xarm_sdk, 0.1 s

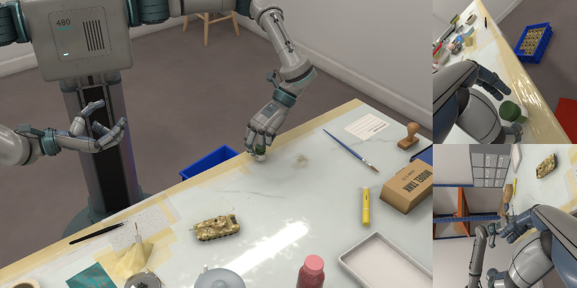R 423 26 968, -40 80 44, 64 59 -49, 50, tips 15 15 122, 24 80 123, 7 80 123, -9 31 78, -18 32 70. L 448 397 795, 1 0 -100, -33 94 -1, 47, tips 15 -16 122, 24 -78 123, 6 -78 123, -9 -31 77, -18 -31 69. Camera 1303 -7 1565, -74 24 -63, 32 95 -1
right.set_servo_cartesian([422.5, 25.7, 967.6, -47.6, -48.9, -7.9])
right.set_gripper_position(459)
right.move_thumb(15.1, 14.8, 121.5)
right.move_index(23.8, 80.0, 122.6)
right.move_middle(6.5, 80.2, 122.6)
right.move_ring(-9.1, 31.4, 78.2)
right.move_little(-18.2, 32.1, 70.0)
left.set_servo_cartesian([448.3, 397.2, 794.6, -179.6, 0.6, -160.5])
left.set_gripper_position(426)
left.move_thumb(15.2, -16.5, 121.7)
left.move_index(23.6, -77.7, 123.2)
left.move_middle(6.1, -78.5, 123.2)
left.move_ring(-8.6, -30.9, 77.2)
left.move_little(-18.1, -31.1, 68.9)

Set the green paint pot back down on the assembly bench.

right.set_gripper_position(462)
right.move_thumb(14.9, 14.5, 121.2)
right.move_index(24.1, 80.6, 122.1)
right.move_ring(-9.2, 31.1, 77.5)
right.move_little(-17.8, 32.5, 70.8)
left.set_servo_cartesian([448.3, 397.2, 801.1, -179.6, 0.6, -160.4])
left.set_gripper_position(427)
left.move_thumb(15.3, -16.6, 121.7)
left.move_index(24.3, -78.1, 123.1)
left.move_middle(6.0, -78.4, 123.3)
left.move_ring(-9.1, -31.2, 78.0)
left.move_little(-18.0, -31.7, 70.0)
